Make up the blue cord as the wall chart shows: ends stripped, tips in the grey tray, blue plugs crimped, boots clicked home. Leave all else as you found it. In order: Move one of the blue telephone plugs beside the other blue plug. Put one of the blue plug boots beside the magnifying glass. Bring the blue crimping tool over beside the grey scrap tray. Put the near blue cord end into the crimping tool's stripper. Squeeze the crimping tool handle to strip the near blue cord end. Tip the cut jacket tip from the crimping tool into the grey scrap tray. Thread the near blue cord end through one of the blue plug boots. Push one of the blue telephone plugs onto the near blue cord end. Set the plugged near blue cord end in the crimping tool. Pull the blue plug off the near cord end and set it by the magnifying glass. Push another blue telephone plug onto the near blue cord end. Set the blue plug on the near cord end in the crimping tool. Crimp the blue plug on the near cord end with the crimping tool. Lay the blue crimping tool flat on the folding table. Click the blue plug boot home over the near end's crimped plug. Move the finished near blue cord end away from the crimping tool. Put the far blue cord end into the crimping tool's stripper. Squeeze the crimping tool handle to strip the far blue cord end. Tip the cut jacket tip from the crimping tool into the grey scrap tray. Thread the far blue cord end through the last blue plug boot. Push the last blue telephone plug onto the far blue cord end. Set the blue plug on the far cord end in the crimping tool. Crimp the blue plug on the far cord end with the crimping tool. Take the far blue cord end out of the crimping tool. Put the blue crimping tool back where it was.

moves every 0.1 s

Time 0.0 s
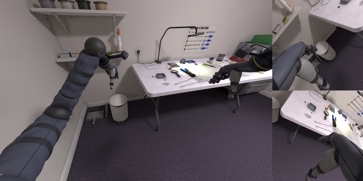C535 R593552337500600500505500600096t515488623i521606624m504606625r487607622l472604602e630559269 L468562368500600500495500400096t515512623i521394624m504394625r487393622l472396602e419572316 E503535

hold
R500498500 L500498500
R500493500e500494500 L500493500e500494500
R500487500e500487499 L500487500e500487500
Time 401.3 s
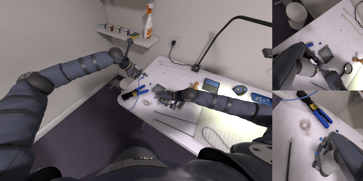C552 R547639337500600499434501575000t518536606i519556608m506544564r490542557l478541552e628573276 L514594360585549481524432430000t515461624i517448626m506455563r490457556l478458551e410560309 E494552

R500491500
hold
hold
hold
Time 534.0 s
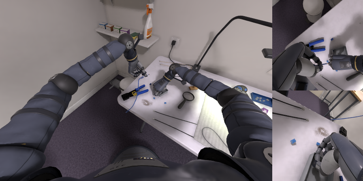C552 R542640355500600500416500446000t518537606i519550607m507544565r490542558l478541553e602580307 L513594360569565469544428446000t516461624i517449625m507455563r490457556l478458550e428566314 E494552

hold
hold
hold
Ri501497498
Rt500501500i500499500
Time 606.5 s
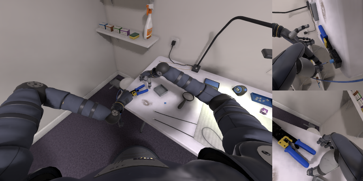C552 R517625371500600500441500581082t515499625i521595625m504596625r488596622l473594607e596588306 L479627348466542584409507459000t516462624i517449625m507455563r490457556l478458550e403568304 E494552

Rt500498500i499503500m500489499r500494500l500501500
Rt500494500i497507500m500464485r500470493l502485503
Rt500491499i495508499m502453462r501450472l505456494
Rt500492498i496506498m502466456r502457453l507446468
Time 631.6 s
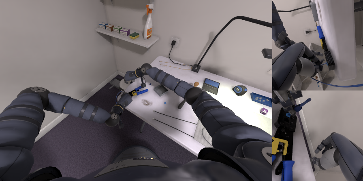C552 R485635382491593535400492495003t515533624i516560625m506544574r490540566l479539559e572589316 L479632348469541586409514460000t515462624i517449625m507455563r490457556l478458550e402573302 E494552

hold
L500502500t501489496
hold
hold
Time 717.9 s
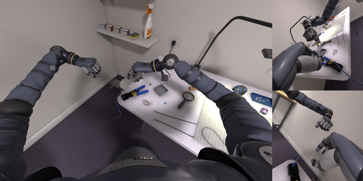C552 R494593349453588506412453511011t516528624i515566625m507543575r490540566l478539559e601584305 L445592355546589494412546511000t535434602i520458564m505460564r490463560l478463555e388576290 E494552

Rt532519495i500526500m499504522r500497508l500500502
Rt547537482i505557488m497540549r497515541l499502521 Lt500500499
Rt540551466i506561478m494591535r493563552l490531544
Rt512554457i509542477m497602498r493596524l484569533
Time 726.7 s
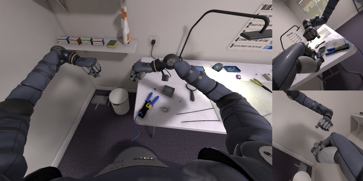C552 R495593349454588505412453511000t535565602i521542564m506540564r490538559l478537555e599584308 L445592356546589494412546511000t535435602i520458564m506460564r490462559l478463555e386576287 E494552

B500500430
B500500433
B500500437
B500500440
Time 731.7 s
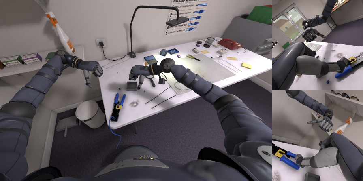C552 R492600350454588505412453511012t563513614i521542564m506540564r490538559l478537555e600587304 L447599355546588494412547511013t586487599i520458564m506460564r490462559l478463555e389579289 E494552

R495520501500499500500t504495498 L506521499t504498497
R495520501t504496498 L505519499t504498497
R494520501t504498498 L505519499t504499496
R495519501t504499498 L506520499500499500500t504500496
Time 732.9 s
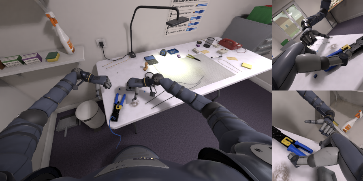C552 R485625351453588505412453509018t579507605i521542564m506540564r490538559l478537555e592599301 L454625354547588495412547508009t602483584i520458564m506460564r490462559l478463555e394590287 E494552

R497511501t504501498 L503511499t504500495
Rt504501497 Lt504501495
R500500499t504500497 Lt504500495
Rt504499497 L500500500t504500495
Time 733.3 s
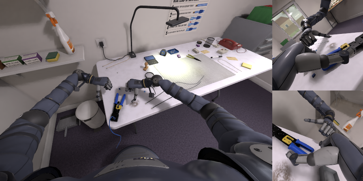C552 R485627351453588505412453509018t584508602i521542564m506540564r490538559l478537555e590600301 L455627354547588496412547509009t607483577i520458564m506460564r490462559l478463555e394591286 E494552

Rt504500497 Lt504500494
Rt504500497 Lt503501494
Rt504500497 Lt503501494
R500500500t504500497 Lt503499495
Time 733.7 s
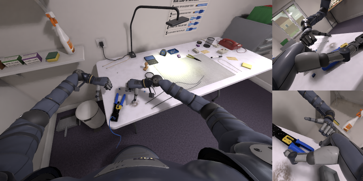C552 R485627351453588505412453509018t589507598i521542564m506540564r490538559l478537555e591600301 L455627354547588496412547509010t612484570i520458564m506460564r490462559l478463555e394591286 E494552

Rt504500497 Lt503496494
Rt504499496 Lt503493493
Rt504499496 Lt502491493
Rt504499496 Lt501490494
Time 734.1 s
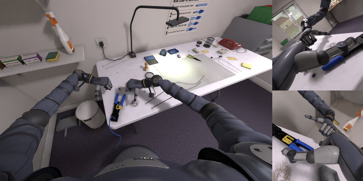C552 R485627351453588505412453509019t594507593i521542564m506540564r490538559l478537555e590600301 L455627354547588496412547509001t615475561i520458564m506460564r490462559l478463555e394591286 E494552

Rt504500496 Lt501492494
Rt504500496 Lt501494494
Rt504500496 Lt501496495
Rt504500496 Lt501497495
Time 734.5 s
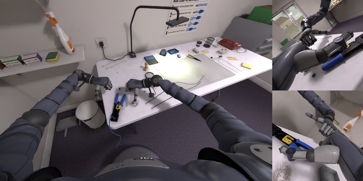C552 R485627351453588505412453509019t600507588i521542564m506540564r490538559l478537555e590600301 L455627354547588496412547509000t617467554i520458564m506460564r490462559l478463555e394591286 E494552

Rt503500496 Lt501498496
Rt503500496 Lt501498496
Rt503501496
Rt503502496 Lt500499498
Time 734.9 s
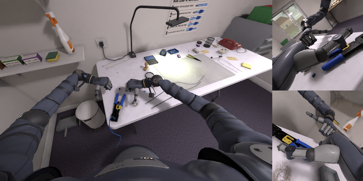C552 R485627351453588505412453509018t604508583i521542564m506540564r490538559l478537555e590600301 L455627354547588496412547509000t618465550i520458564m506460564r490462559l478463555e394591286 E494552

Rt503502496
Rt503502496 Lt500499499
Rt503502496 Lt500499499
Rt503502496
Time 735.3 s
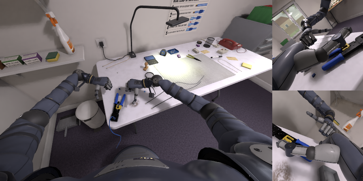C552 R485627351453588505412453509015t608510578i521542564m506540564r490538559l478537555e590600301 L455627354547588496412547509000t618464548i520458564m506460564r490462559l478463555e394591286 E494552

Rt503502496 Lt500500499
Rt503502496 Lt500500499
Rt503501496 Lt500499498
Rt503501495
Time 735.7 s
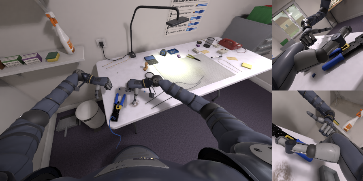C552 R485627351453588505412453509013t612512572i521542564m506540564r490538559l478537555e590600301 L455627354547588496412547509000t618463546i520458564m506460564r490462559l478463555e394591286 E494552

Rt503500495 Lt500499498
Rt503500495
Rt502501495 Lt500499498
Rt502505496
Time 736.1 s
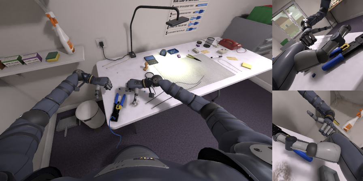C552 R485627351453588505412453509012t615514566i521542564m506540564r490538559l478537555e590600301 L455627354547588496412547509000t618462544i520458564m506460564r490462559l478463555e394591286 E494552

Rt501510494 Lt500499498
Rt501511494
R500501500t500511495 L500502499
R499510500t500509496e499501499 L501510499t500499499
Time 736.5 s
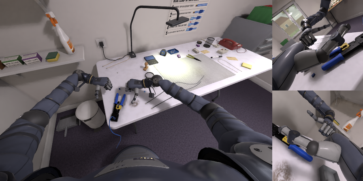C552 R485628351453588505412453509000t616527559i521542564m506540564r490538559l478537555e590600301 L455628354547588496412547509000t618462542i520458564m506460564r490462559l478463555e394592286 E494552

R498520499t500507496 L502520499t500499499
R497525499t500504496 L503525499t500499498
R497525499t501503496 L503525499
R497525499t501502497 L503524499t500499498
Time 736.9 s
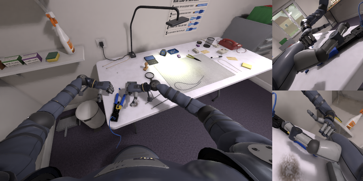C552 R483639351453588505412453509000t617533554i521542564m506540564r490538559l478537555e588604299 L456639354547588495412548509000t618460540i520458564m506460564r490462559l478463555e398595286 E494552

R498523499t501502497 L502523499
R499517499500500500500t500501497 L501517499t500499498
R499510500t500501498 L501511500
R500508500t500501498 L500508500
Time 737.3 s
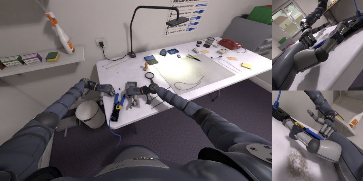C552 R483646351453588505412453509000t617534551i521542564m506540564r490538559l478537555e585607297 L456646354547588496412547509000t618459538i520458564m506460564r490462559l478463555e401598287 E494552

R501508500 L500507500
R500507500t500501498 L500507500t500500501
R500506500 L500507500t500501501
R500504500t500501498
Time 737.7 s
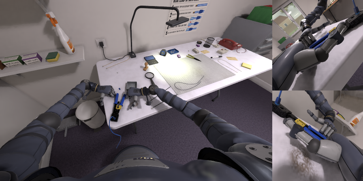C552 R483649351453588505412453509000t617535549i521542564m506540564r490538559l478537555e584609296 L456649354547588495412547509000t618460539i520458564m506460564r490462559l478463555e402599287 E494552

L500501500t500500499
Lt501500500
Rt501500499 Lt500500501
Rt501500499 Lt500500501
R499500500
R497500500t500501499 L501500500t500500499
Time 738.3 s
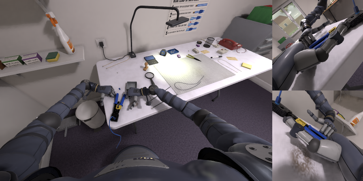C552 R483649351453588505412453509000t618536546i521542564m506540564r490538559l478537555e584609296 L456649354547588496412547509000t618460539i520458564m506460564r490462559l478463555e403599287 E494552

R496500500t500501499 Lt500499499e497497501
R497500500t500501499 L501500499t500499499
R498500500t500501499 L501500499
R497499500 L502500499t500501501
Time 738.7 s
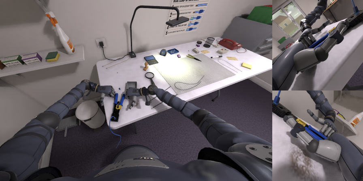C552 R481649351453588505412453509000t618537545i521542564m506540564r490538559l478537555e583609296 L457649353547588496412547508000t618459538i520458564m506460564r490462559l478463555e402598287 E494552

R497500500t500500499
R497500500t500499498 L502500500
hold
Rt500500499 Lt500499499
Rt499502499
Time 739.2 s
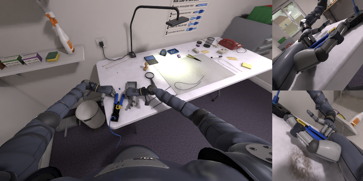C552 R481649351453588505412453509000t618538543i521542564m506540564r490538559l478537555e582609297 L457649354547588496412547509000t618459539i520458564m506460564r490462559l478463555e402598287 E494552

hold
Lt500500501
R498500500t500501499
R496500500t500501499 L501500499
R496500501t500500499 Lt500500499
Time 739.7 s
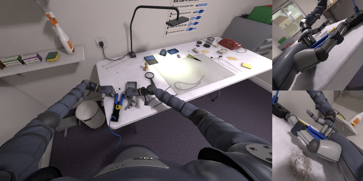C552 R480649351453588505412453509000t617540541i521542564m506540564r490538559l478537555e582609297 L457649353547588496412547509000t618459540i520458564m506460563r490462559l478463555e402598287 E494552

R496500500t500500498 L502500499t500500499
R496500500
R496501500t501501498 L502501500t500500501
R496501500t500501499
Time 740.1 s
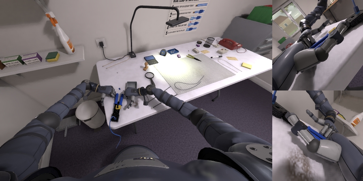C552 R478649351453588505412453509000t618540539i521542564m506539563r490538559l478537555e580609297 L458649353547588496412548508000t618459539i520458564m506460563r490462559l478463555e402598287 E494552

R495501500t500501499 L502501499
R495501500t500501499 Lt500500499
R496501500 L502501499t500500499
R495501500m500501501
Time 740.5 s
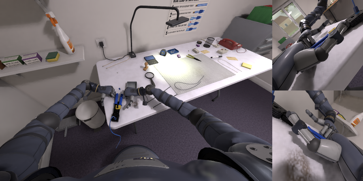C552 R477649351453588505413452509000t618541538i521542563m506539563r490538559l478537555e579609298 L458649353548588496413548508000t618459539i520458564m506461562r490462559l478463555e402598287 E494552

R494501500 L503501499
Lt500500501
L504502500
hold
Lt500500499
Lt500500499m500499502
R495502500 L505502500m500499501
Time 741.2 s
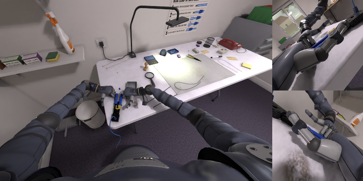C552 R476649352452588505413452509000t618541538i521541563m506539562r490538559l478537555e579610298 L458649353548588496413548508000t618459539i520458564m506461561r490462559l478463555e402598287 E494552

R494503500 L506503499
R493504500e496497505 L507504499t500500501m500499502
R492504500m500500501 L507505499
R492504499 L508505500t499500500
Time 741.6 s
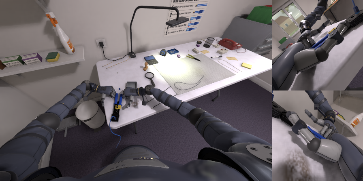C552 R476649352452587506413452509000t618541538i521541562m506539561r490538559l478537555e578609298 L458649353548588496413548508000t618460539i520459564m506462559r490462559l478463555e402599287 E494552

R491505499 L509504500t500500499m500499502
Rm500501502 L509504500500501502500
hold
Ri500501501m500501501 Li500499501
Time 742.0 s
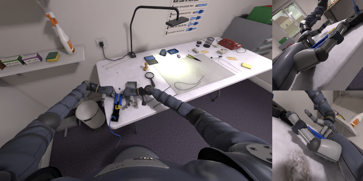C552 R475649352451587506413451509000t618541538i521540561m506538560r490538559l478537555e578610298 L458649353548588496413548508000t618460538i520459562m506462558r490462559l478463555e402599287 E494552

hold
Ri500501502 Lt500500501
Lm500499502
R492504499 L510504499
R490504498i500501501 L511504499t500500499i500499501
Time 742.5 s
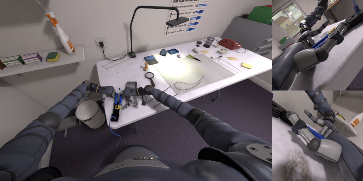C552 R475649352451587506413451509000t618541538i520540560m506538559r490538559l478537555e578610298 L459649353548587496413549508000t618460539i520459562m506462557r490462559l478463555e402599287 E494552

R489504498 L512505499t500500499
R489504498i500501502m500501502 L514505499
R488505498 L515506499t500500501m500499502
R487505498 L516506499
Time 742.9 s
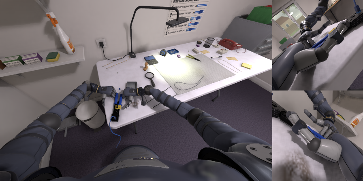C552 R475650353451587506413451509000t618541538i520539558m506537557r490538559l478537555e577610298 L459649353549587496413549508000t618460539i520460560m506463556r490462559l478463555e403599287 E494552

Ri500501502m500501502 Li500499502m500499503
Lt500500499
Lt500500499
Li501499503m500499502
hold
R488503497i500501502 L515504499i500499502
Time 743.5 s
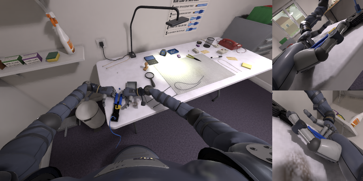C552 R474650352451587506414451509000t618541538i520539556m506537555r490538558l478537555e577610298 L460650353549587496413549508000t618460539i519461558m506463554r490463558l478463555e403600287 E494552

R487504497m500501502 L516505499t500500501
R487504497 L517505499
R486504497 L517506498i501499503m500500502
R485505497m500501504 L518506498t500500499
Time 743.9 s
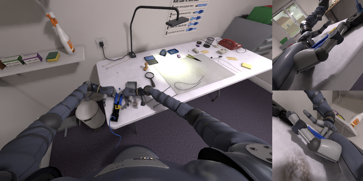C552 R474650353451587506414450509000t618541538i519538554m506536553r490538558l478537555e576610298 L460650353550587497413550507000t618460540i519461557m506463553r491463558l478463555e403600287 E494552

R485505497 L518506498t500500499i500499502
Ri500501503m500501503 L518506498m500499503
Lt500500501
Li501499503m500499502
Lt499500500
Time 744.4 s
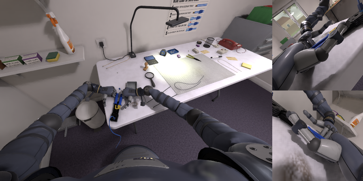C552 R473650353450586506414450509000t618541538i519538553m506536551r490538558l478537555e576611298 L461650353550587497414550507000t618460539i519462556m506464552r491463557l478463555e403600287 E494552

Lt500500499i500499502r500499501
R485505497i500501502m500501503 L518507497t500500499
R484505497 L519507497
R483505497 L520507497m500500502
R482505497 L521507497
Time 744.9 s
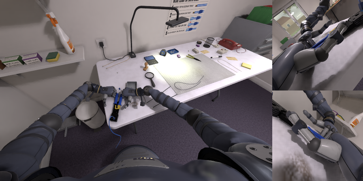C552 R473650353450586507414450509000t618541538i519538552m506536550r490538558l478537555e576611298 L461650354550587497414550507000t618459539i518462554m505464551r491463555l478463555e403600287 E494552

R481505497 L522507497t500500501i500499502r500500501
R480505497i500500502m500500502 L523508496
hold
L523508496t500500499m500500502
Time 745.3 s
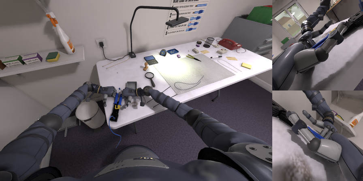C552 R473650353449586507415449510000t618541538i519538552m506536550r490538558l478537555e576611298 L461650354551586498414551506000t618459539i518462553m505464550r491464555l478463555e403601286 E494552

Lt500500499
hold
Ri500500501m500500501 Lt500500501i500500502
R480505497 L524508496
Lm500500501
R479505497 Lt500500499
L525508496t500500499r500500501
Li500500501
R478505497 L526508496t500500501
hold
Lt500500501i500499501
Lt500500499
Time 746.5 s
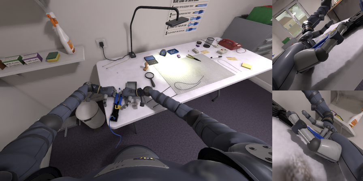C552 R473650353449586508415448510000t618541538i519538551m505536550r490538558l478537555e576611297 L462650354551586498414551505000t618460539i518462553m505465550r491464555l478463555e403601286 E494552

Lt500500499
R479505496 L525508496
R483505496 L522507496i500500501
R488504496 L519506497
R492503496 L515505497
R495502496 L511504498t500500501
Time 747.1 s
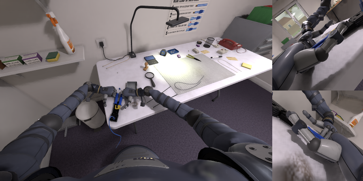C552 R473650352450586507414449510000t618541538i519538552m505535551r490538558l478537555e577611297 L462650353551586497414551506000t618460539i518462553m505465551r491464555l478463555e404601286 E494552

R499502497 L508503498
R502501498 L504503499t499500500
R505500498 L500502500t500500499
R508500499 L496500500
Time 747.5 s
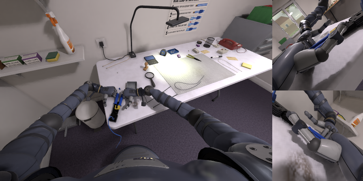C552 R475650351452587505413451509000t618541538i519538552m505535551r490538559l478537555e578610297 L462650353549587496413549508000t618459539i518462554m505464551r491464556l478463555e404600287 E494552

R510499500 L493499501
R510499500 L492498501
R510499500 L491498501t500500501
R511499499m500500499 L491498501
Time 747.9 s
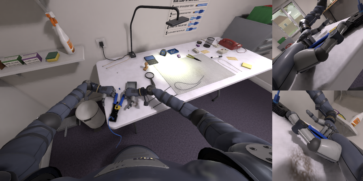C552 R479649351453588505412453509000t618541538i519538553m505536551r490538559l478537555e581609297 L459649353547588496412547509000t618460539i518462554m505464551r491464556l478463555e403599287 E494552

R511498499 L492498501m500500499
R511495500 L492495501t500499499
R510484500e513491503 L491483501t500500499
R509471499e517485506 L491469501
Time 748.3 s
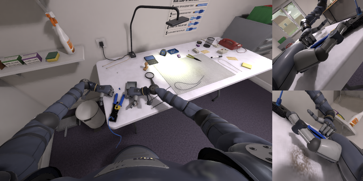C552 R484646350453588505412453509000t618541538i519538553m505536551r490538559l478537555e586607296 L455646353547588496412547509000t618459539i518462554m505464551r491464556l478463555e400597286 E494552

R511459499 L490459501t500501501e481483498
R512453498 L489453501
R512451498 L488451501
R512451499 L488451501t500499499
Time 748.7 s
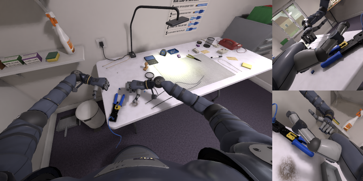C552 R489626350453588505412453509000t618541538i519538553m505536551r490538559l478537555e595599299 L450626354546588496412547509000t618460540i518462554m505464551r491464556l478463555e392590286 E494552

R512451499 L488451501
R511456499 L489456501t500499500
R506474499 L494473501t500500501e494487502
R502492500 L498492500
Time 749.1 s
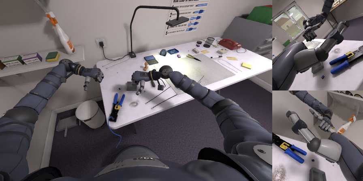C552 R493609350453588505412453509000t618541538i519538553m505536551r490538559l478537555e600592302 L446608355546588496412547509000t618459539i518462554m505464551r491464556l478463555e388583286 E494552

R500500500t500499501 Lt500500499
Lt500500499
hold
Lt500501501
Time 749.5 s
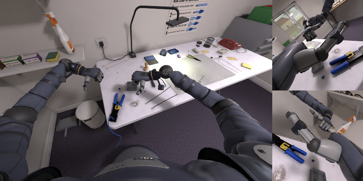C552 R493609350453588505412453509000t618540539i519538553m505536551r490538559l478537555e600592301 L446609354547588496412547509000t618459539i518462554m505464551r491464556l478463555e388583286 E494552

hold
hold
L501500500i500501501
Lt499510515i500509512m500500502
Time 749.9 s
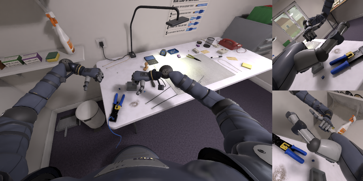C552 R493609350453588505412453509000t618540539i519538553m505536551r490538559l478537555e600592301 L446609354547588496412547509000t618461540i518463555m505464551r491464556l478463555e388583286 E494552

Lt486528544i501503546m501500506r500499501
Lt461540564i501467568m501496516r499499505l501499502
Lt429538561i501429553m501494517r499497508l501499503
Lt418524538i497432520m500493515r499498506l501499503
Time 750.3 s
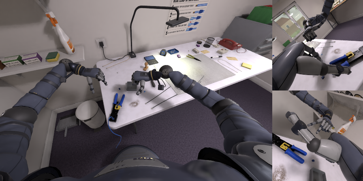C552 R493609350453588505412453509000t618540539i519538553m505536551r490538559l478537555e600592301 L446609354547588496412547509054t563508616i520418628m506460568r490462563l479462557e388583286 E494552

Lt442510515i495464499m500496508r500498504l500499503
Lt473502503i496487496m500498504r500499503
Lt488500500m500499502r500499502
Ri500499501 Lt493499500
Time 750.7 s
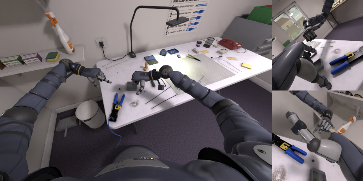C552 R493609350453588505412453509000t618540539i519538553m505536551r490538559l478537555e600592301 L446609354547588496412547509070t518512623i515398625m506457574r490460566l478461560e388583286 E494552

Rt499489516i500490511m500500502 Li500497499
Rt487471545i501496546m501500506r500500502 Lt498500500
Rt461460564i500531569m501504516r500501503l501501502
Rt428463561i499575554m501506517r500502506l501501503
